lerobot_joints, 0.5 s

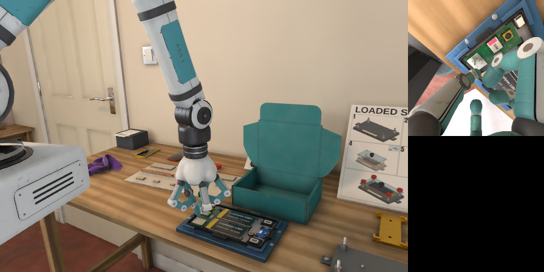R joints 30 35 125 0 20 78, 413 -207 57, 0 0 -100, -30 -95 0, 20, tips 0 0 147, 25 -8 108, 16 22 108, -16 22 109, -25 -8 108. Torso joints 742. Base. Camera -210 -449 442, 91 32 -27, 32 -95 -4
{"j1.pos": 30.3, "j2.pos": 35.1, "j3.pos": 125.1, "j4.pos": -0.5, "j5.pos": 19.9, "j6.pos": 77.5, "grip.pos": 13, "thumb_x.pos": 0.0, "thumb_y.pos": 0.0, "thumb_z.pos": 146.7, "index_x.pos": 25.5, "index_y.pos": -8.2, "index_z.pos": 108.3, "middle_x.pos": 16.0, "middle_y.pos": 21.7, "middle_z.pos": 108.1, "ring_x.pos": -15.8, "ring_y.pos": 22.0, "ring_z.pos": 108.5, "little_x.pos": -25.2, "little_y.pos": -8.3, "little_z.pos": 108.3, "t1.pos": 742.2, "forward.pos": 0.0, "left.pos": 0.0, "turn_left.pos": 0.0}

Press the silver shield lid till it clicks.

{"j1.pos": 32.6, "j2.pos": 32.7, "j3.pos": 128.0, "j4.pos": 10.3, "j5.pos": 17.4, "j6.pos": 102.9, "grip.pos": 13, "thumb_x.pos": 0.0, "thumb_y.pos": 0.3, "thumb_z.pos": 146.9, "index_x.pos": 25.9, "index_y.pos": -8.8, "index_z.pos": 107.7, "middle_x.pos": 16.4, "middle_y.pos": 22.1, "middle_z.pos": 108.0, "ring_x.pos": -15.9, "ring_y.pos": 22.2, "ring_z.pos": 108.3, "little_x.pos": -25.3, "little_y.pos": -8.6, "little_z.pos": 107.8, "t1.pos": 742.2, "forward.pos": 0.0, "left.pos": -0.1, "turn_left.pos": 0.0}
